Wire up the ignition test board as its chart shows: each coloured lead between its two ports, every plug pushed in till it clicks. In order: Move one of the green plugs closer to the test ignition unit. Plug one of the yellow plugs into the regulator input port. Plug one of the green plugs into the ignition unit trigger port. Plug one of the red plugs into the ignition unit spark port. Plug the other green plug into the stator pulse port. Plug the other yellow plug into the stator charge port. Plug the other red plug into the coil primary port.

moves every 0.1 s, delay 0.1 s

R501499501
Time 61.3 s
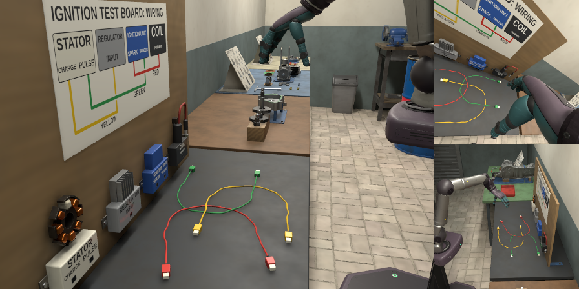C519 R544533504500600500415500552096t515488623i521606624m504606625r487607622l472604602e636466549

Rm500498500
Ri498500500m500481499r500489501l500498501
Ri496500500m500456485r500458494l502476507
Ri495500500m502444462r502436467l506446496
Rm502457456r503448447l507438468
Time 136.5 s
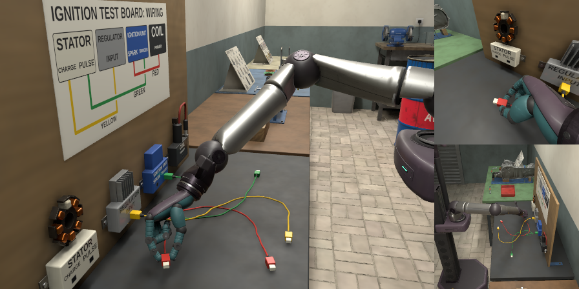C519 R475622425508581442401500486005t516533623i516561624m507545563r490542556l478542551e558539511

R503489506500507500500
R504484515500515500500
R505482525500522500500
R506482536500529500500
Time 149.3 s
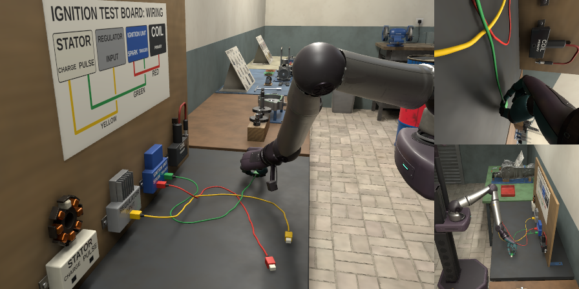C519 R533629546523567570405499532006t514532625i515563626m506543574r490540567l479539560e551529441

Rt501503500i501494499
Rt501506498i502490497r500500499l500500499
Rt502513495i503484494m500500497r500500497l500500497
Rt502519493i504479492l501500497
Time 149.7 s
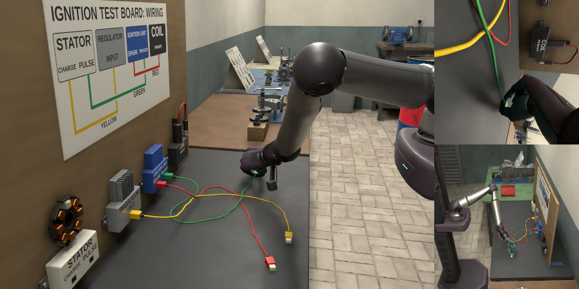C519 R533629546523567570405499532004t515533625i515561626m506543574r490540566l479539560e551529441

Rt502519493m500500497r500500497
R502499501t502519493m500500497r500500497l501501498
R502496500i503479492m500500497r500500497l500500498
R502491500m500500497r500500497l500500498
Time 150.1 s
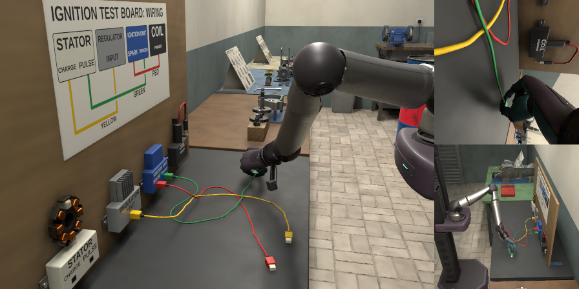C519 R533628547523567570405499532003t515535624i517561626m506544570r490540562l479540556e551529442

R501485500t502516495i502482494m500500497r500500497l500500498
R501482501t502510497i502488496m500500497l500501498
R501484501t502509498i501490497m500500497r500501497l500501498
R501488501m500500497l500501498
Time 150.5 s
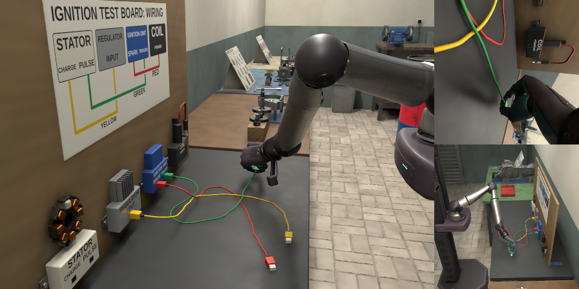C519 R533624546524567570405500532003t515534624i516560626m506544566r490540559l479540554e552525442

Rl500501498
Rt501510497m500501498r499501499
hold
hold
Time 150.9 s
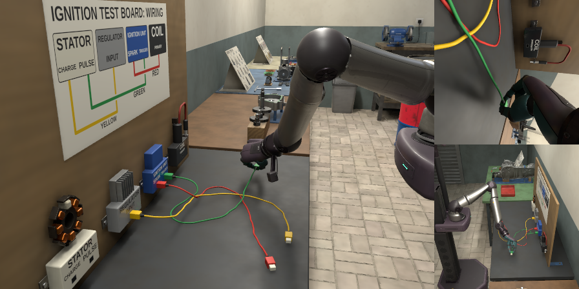C519 R533622546524567570405500532004t515533625i515560626m506544563r490541557l478542552e552523442

R499494496500497500500r500501499
R496489489500494500500
R490485476500489500500
R484484463500485500500
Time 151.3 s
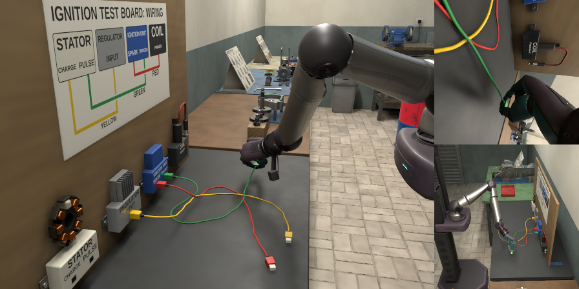C519 R532620545521567571404500529004t515533625i515560626m506545563r490542556l478542551e553521441

R476485449500481500500
R472486440500479500500
R469488434500478500500
R467490431500477500500
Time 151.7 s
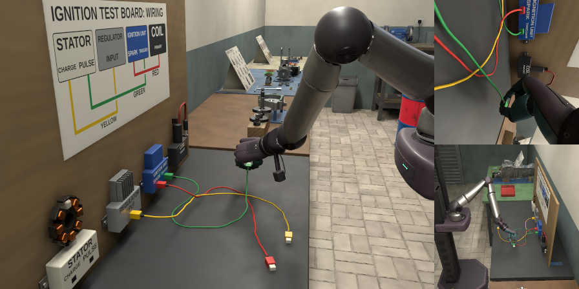C519 R524615529506567574400500509004t515533625i515560626m506545563r490542556l478542551e558514434

R466491430500477500500
R467492430500477500500
R467492430500477500500
R467493430500477500500
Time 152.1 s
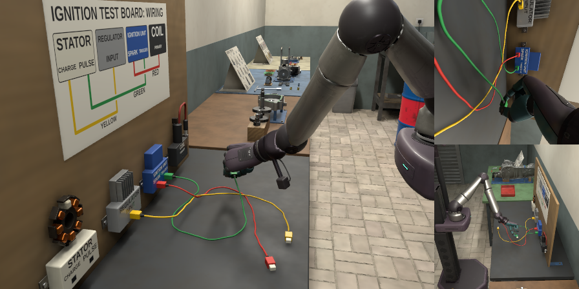C519 R511612503485567573402500480004t515533625i515560626m506545563r490542556l478542551e568507423

R466493431499477500500
R466494431499476500500
R466494431499476500500
R466494431500476500500r500501500
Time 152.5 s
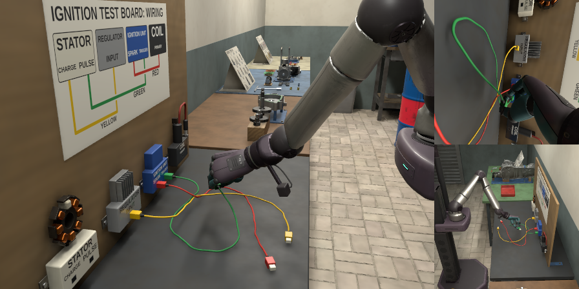C519 R500611484470567568409501459004t515533625i515560626m506545563r490542556l478542551e572504420

R466494431500476500500
R466494431499476501500t501512496i502489496
R466493432499477501500t501514496i502487496e501496502
R466494432499477500500t502516495i503485495e498498504
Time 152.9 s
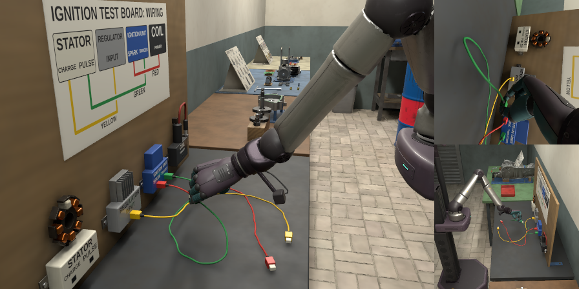C519 R487609458451567556425501434004t515533624i516560626m506545563r490543556l478542551e575501419

R466494432500477500500t502518494i502483494r500500499e495499507
R465494433500477500500t503519493i503481493e491500512
R464493434499477500500t503520493i503480493e487502516
R463493435499477500500e483504520
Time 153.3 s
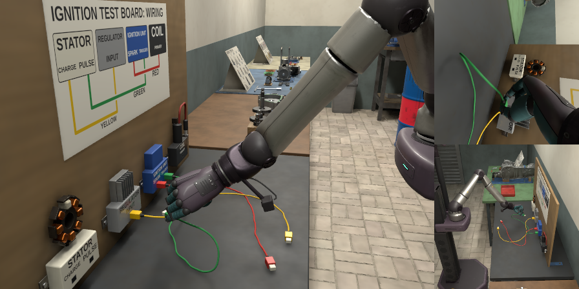C519 R476608439440567544441501419003t515534624i515560626m506545563r490543556l478542551e574501421

R462494437499477500500
R462495441499478501500
R463496450499480501500
R465497461499483501500
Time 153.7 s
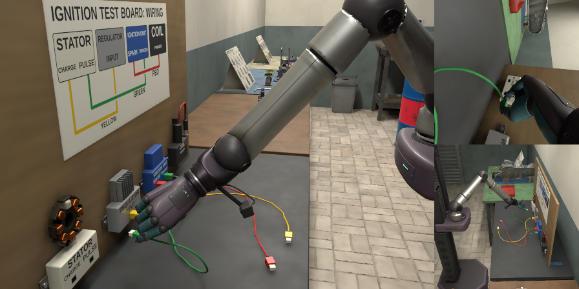C519 R464607418432567528463501407003t515534624i515560626m507545563r490543556l478542551e568503427

R470499476500487500500
R476500487499490500500
R486500496
R493500499
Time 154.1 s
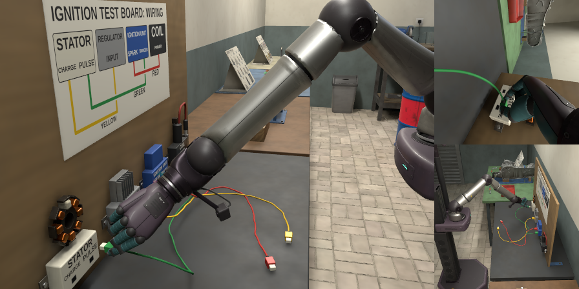C519 R454607409428567518476501403003t515534624i515560626m507545563r490543556l478542551e560508436

Rt502514495i502486495
Rt502509497i502491497l500500499
R501499501
hold
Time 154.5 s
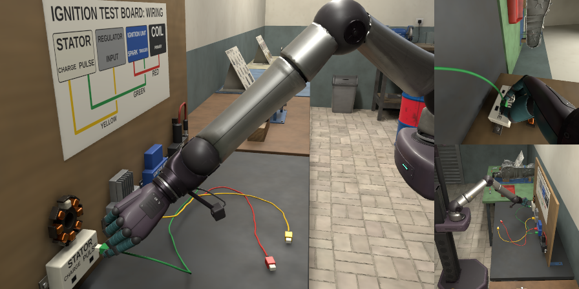C519 R453607409428567517478500402004t515533624i516560626m507545563r490543556l478542551e558510439

Rt501510497
hold
hold
hold
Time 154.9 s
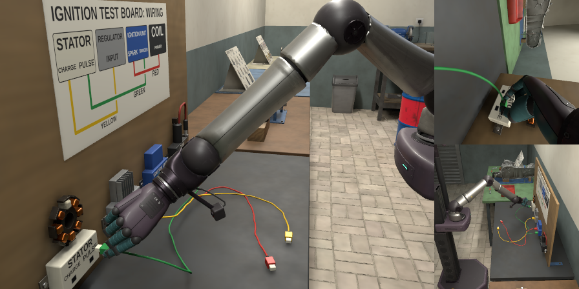C519 R453607409428567516478500402004t515533624i516561626m506545563r490543556l478542550e558510439

hold
R500505501499499501500
R499512502
R498517503498498502500
R498516503498498502500
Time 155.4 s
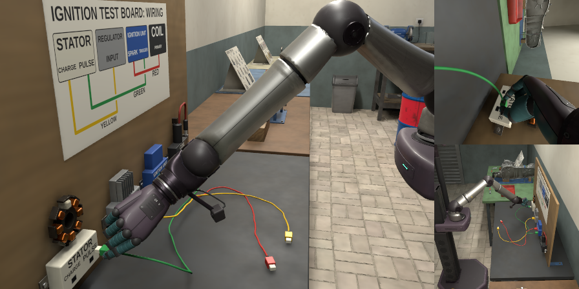C519 R452608409427567516478499402004t515533624i516561626m506545563r490543556l478542550e558511439

R498512503497498503500
R498509503497498502500
R498505502
hold
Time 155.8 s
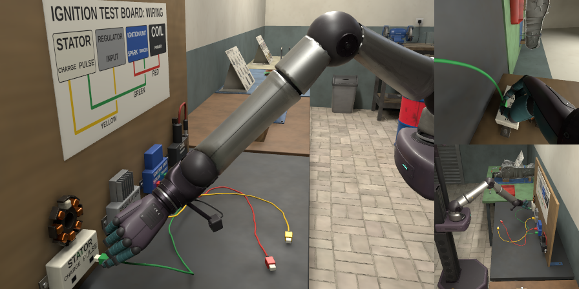C519 R451613409426566512481496402004t515533624i516561626m506545563r490543556l478542550e556516439

R499500500
hold
hold
Rt503510497l500500501
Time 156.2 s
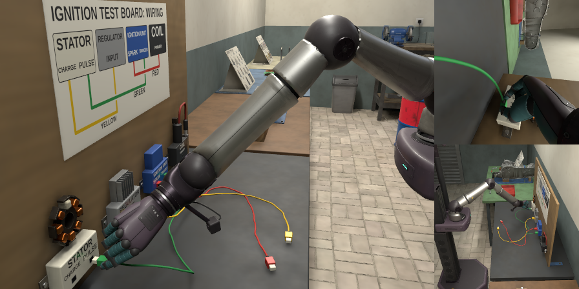C519 R450614409425566511481495402004t515533624i516561626m506545563r490543556l478542550e555517440

hold
hold
R501498502
R500498502
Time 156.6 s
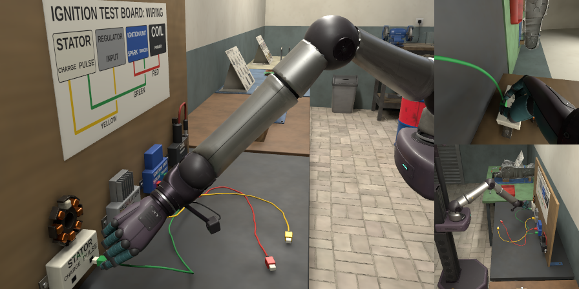C519 R450614409425566511481495402004t516533624i516561626m506545563r490543556l478542551e555517440

R498498502
R497498502
R497499502
R497499502
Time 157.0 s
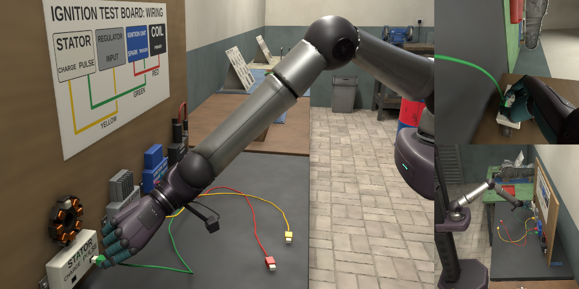C519 R450614410425566511481495402004t516533624i516561626m506545563r490543556l478542551e555517440

R496499502
R497499503
R497499503t500510497i501489497l501500500
Rt499512497i501487496
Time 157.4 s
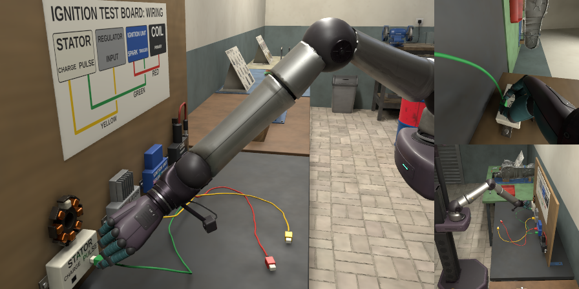C519 R449614410425566511482495402004t517534624i516561626m506545563r490543556l478542551e554518441

Rt500514496i502485495
Rt500515495i502482494
Rt500516494i503480493
Rt500518494i503479492
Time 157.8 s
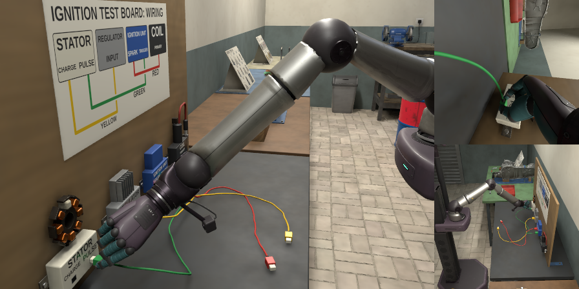C519 R448614410425566511482495402003t517535624i516561626m506545563r490543556l478542551e554519441

R499498503t501521492i505475490
R498498505t502531486i507466483r500500501
R496498507t502532484i507464481
R495498509t502532484
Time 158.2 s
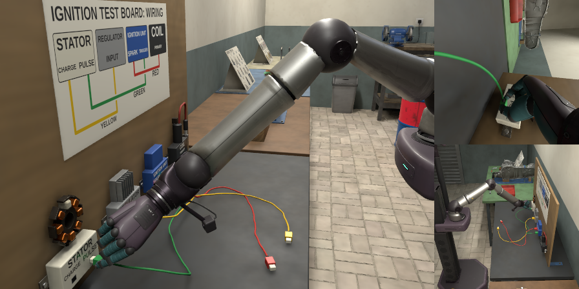C519 R448614410425566511482495402002t517536624i515561626m507545563r490543556l478542551e554519441

R493498509r499501499
R493498509
R492499508
R491499508
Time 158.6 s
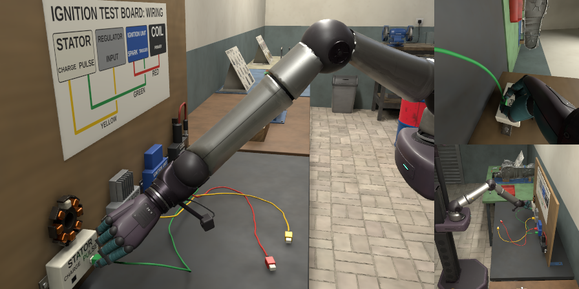C519 R447613411425566510482495402002t516537624i517562626m506545563r490543556l478542551e553519442

R490499508
R489499508
R490499508
hold
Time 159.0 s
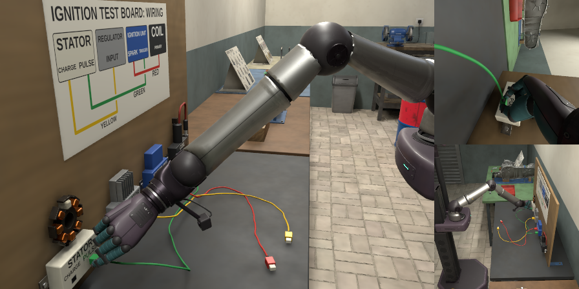C519 R446614411426566510482495402002t517537624i517561626m506545563r489543556l478542551e553520442

hold
R495498506
R498499504
R501499502
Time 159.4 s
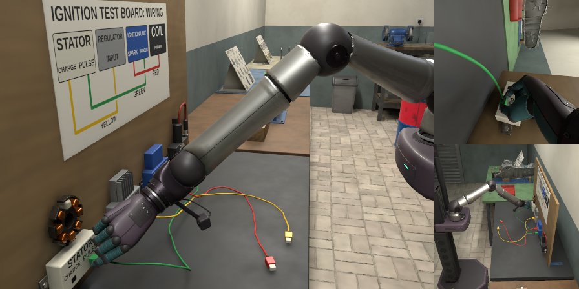C519 R446614411426566510483495402001t517537623i517561626m506545563r489543556l478542551e553520442

R503499502
R503499502
hold
R502498503
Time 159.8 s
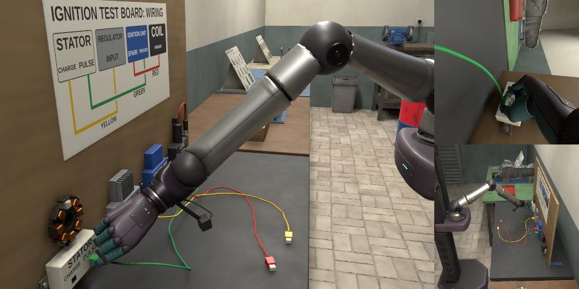C519 R446614411425566510482495402002t516537624i516561626m506545563r489543556l478542551e553520442

hold
Rt504532484
hold
Rt503525489i504471487
Rt501509497i501490497
Rt500499500i500501500
Rt500497500i499503500
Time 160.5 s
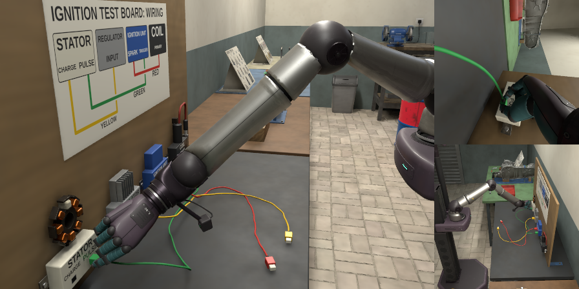C519 R446614411425566511482495402002t516536624i517562626m506545563r489543556l478542551e553519442

Rt500495500i500504500
R501499501t499489500i499506499m500499505r500498504l501498502
Rt499492500i499505498m500499506r500499503l501498505
Ri499502499m500500506r500498506l500499504
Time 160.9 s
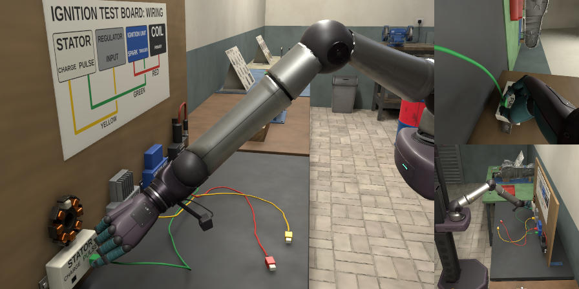C519 R447613411425566511481495402010t516531624i516567626m506545564r489543556l478541551e553519442

Rt500498501i499499500m500500506r500499503l500499503
Ri500498500m500500502r500500502l500500502
R502498500m500500502r501498503
R509494501500498500500m500500502r501498503l501500502
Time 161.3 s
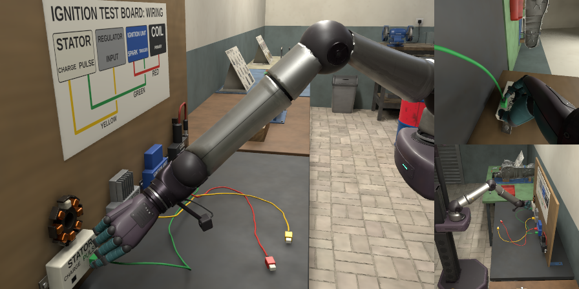C519 R446614411425566511481495402016t515525624i515569626m507544571r490541561l478539556e553519442

R518489502500496500500r500499503
R533486507500491500500l500500502
R547485513501485500500m500500502r500501501l500500502
R559489522501479500500r500501501
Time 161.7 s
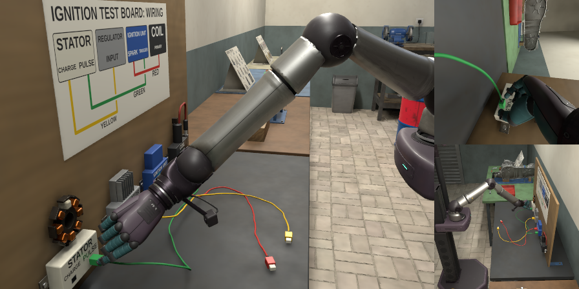C519 R451611412425566508485495401016t515525625i515568625m507544573r490540565l479539558e555515442

R566493530501474500500r500500501
R569498536501471499500
R570501539501469499500
R570504540501468499500
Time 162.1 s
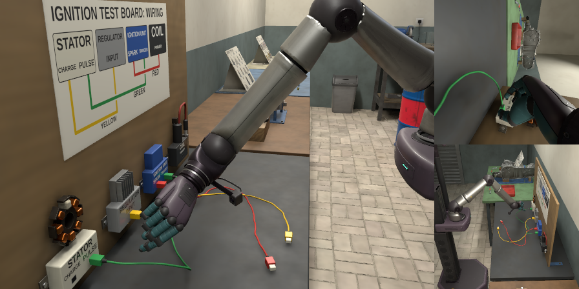C519 R470609419425565490510497401016t515525625i515568625m507543574r490540566l479539560e558504449

R569505541500467499500
R569505542500466499500
R568505543501466499500e496503519
R568506543501465499500
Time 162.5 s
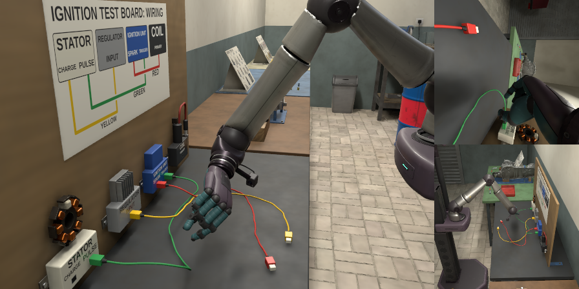C519 R491610430432565466544498410016t515525625i515568625m507543574r490540566l479539560e559501457

R568507543501465499500
R568508542501465499500
R568509542501466499500
R567510541501466500500
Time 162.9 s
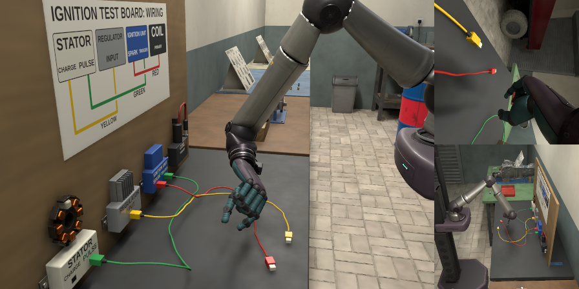C519 R513612443449566444574499432016t515525625i515568625m507543574r490540566l479539560e558502462

R565512539501467500500
R558515534501469500500
R549517527501473499500
R535518518501479499500
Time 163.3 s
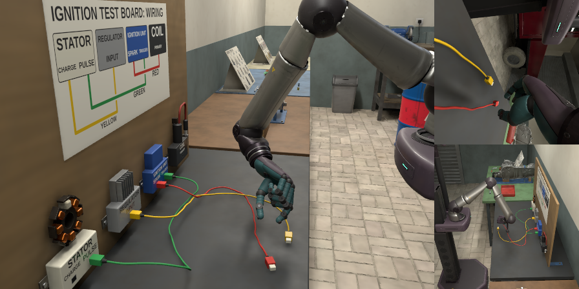C519 R536616455474566430594501466016t515525625i515568625m507543574r490540566l479539560e556506465

R523517510501484500500
R512512504
R506507502
hold
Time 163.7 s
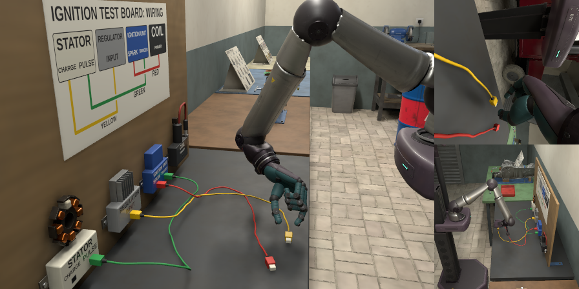C519 R544621458485567427598501481016t515525625i515568625m507543574r490540566l479539560e554509465

hold
hold
hold
R501503499
R501508498500500499500
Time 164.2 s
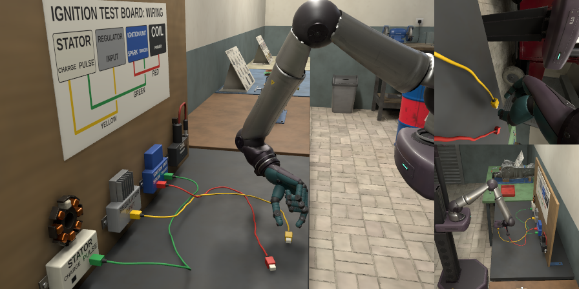C519 R544622458487567427598501483016t515525625i515568625m507543574r490540566l479539560e554509464

R501512497
R501514498
R501514499
R501512499t500502499
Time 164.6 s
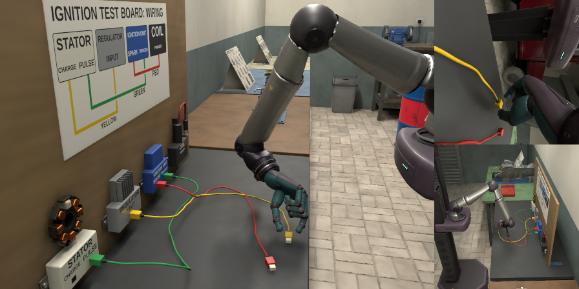C519 R544626457487567427598500483016t515525625i515568625m507543574r490540566l479539560e553512464

R501509500t500507498i500496499m500500499r500500499l500500499
R501506500t500502500i500498500m499500500r500501500l501500500
Rt501506499i501495499m500500499r500500499l500500499
Rt501511498i501490498m500500497r500500497l500500498
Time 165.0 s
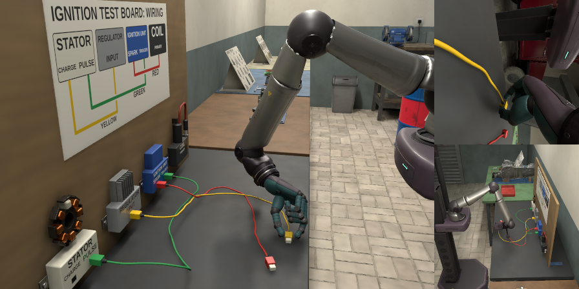C519 R544629457487567427599500483011t515529624i515566625m506543574r490540566l479539559e551515465

Rt502517495i502484495l501500497
Ri502485496m500500497r500500497
Rt502513496i502486496m500500497r500500497l501501498
R501496501t502511497i502488497m500500497l500500498
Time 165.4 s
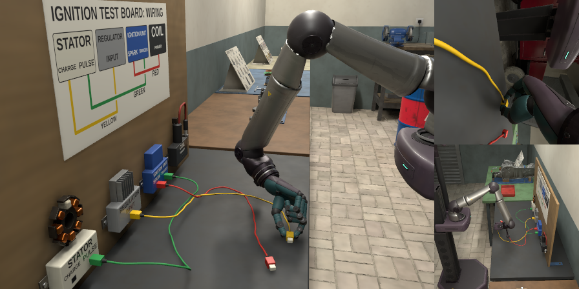C519 R544629457487567427598500483003t515535623i516562624m507543570r490540562l479540556e551515465

R501492501t502513496i502486496m500500497r500500497l500500498
R501486501t501511497i502489497m500500497r500500497l500500498
R501483500t501505498i501495498m500500497l500501498
R501483500t501503499i501497499m500500497r500501498l500501498
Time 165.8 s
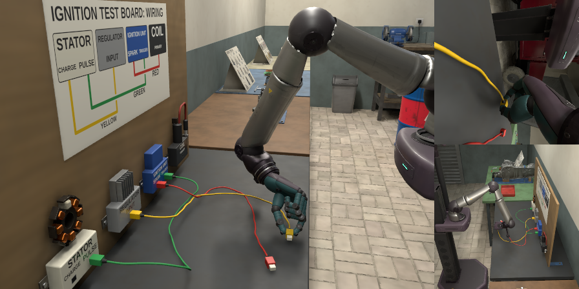C519 R544626457487567427598500483003t515534623i516561625m507544567r490540559l479540554e552513465

R501486500t500503499m500500497r500501498l500501498
R501490500t500505499i500495499m500501498
Rr499501499l500501499
Rm500501499
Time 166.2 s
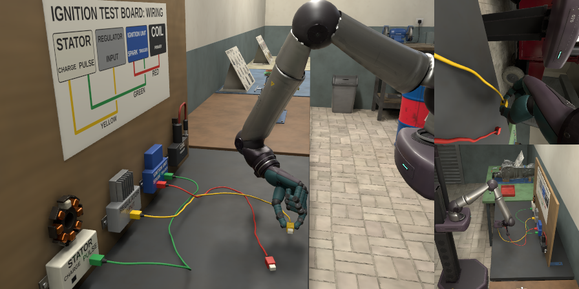C519 R544622457487567427598500483004t515534623i515562625m507544563r490541557l478541552e554509464

R501499501t501506499i501494499r499502499
hold
Ri501493498
R500499500
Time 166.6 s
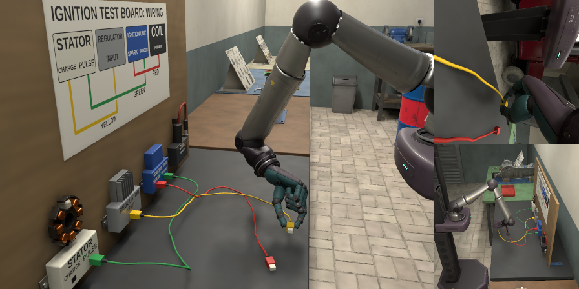C519 R544622457487567427598500483004t515534624i516562625m507545563r490542556l478542551e554509464

R498494498499503500500t500507498i501492498
R493488494499507500500
R484483487500513500500
R473482478500518500500
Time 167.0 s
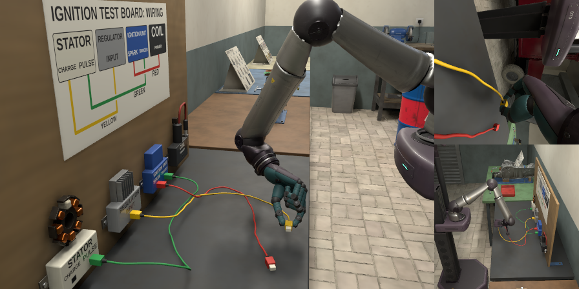C519 R543620456484567427598500479004t515534624i516562625m507545563r490543556l478542551e554508464

R461482468500523500500
R452484462500527500500
R447485458500530500500t501509497i501491497
R444486456499531501500t501511497i502489497
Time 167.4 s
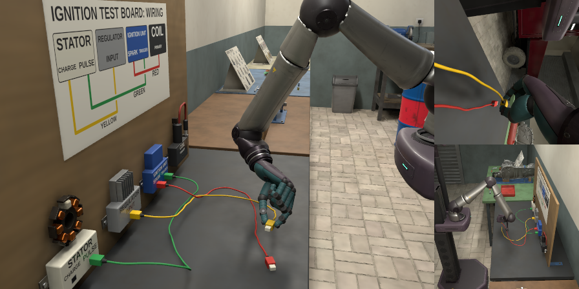C519 R530615446467568434589500455004t515534624i516562625m507545563r490543556l478542551e557504462

R443487454499531501500t501513496i502487496
R443488455499531501500t501514495i502486495
R443490454499531500500t502516495i503484494
R443490455500531500500t502517494i503483493
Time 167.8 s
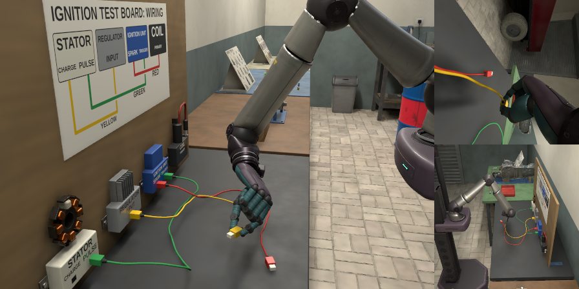C519 R510611432447567448570500428003t515535624i515561625m507545563r490543556l478542551e559500458

R444491454500531500500i503483494
R444490454500531501500
R444491455500531501500
R444490455500531501500
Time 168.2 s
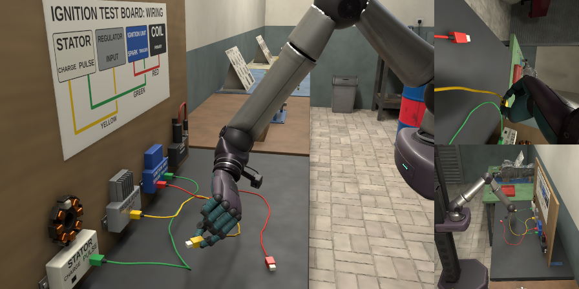C519 R491609418433567469542499409003t515535624i516561625m507545563r490543556l478542551e561499451

R443491456500530501500
R443491456500530501500
R443492458500529501500
R445493461500527500500e498524468
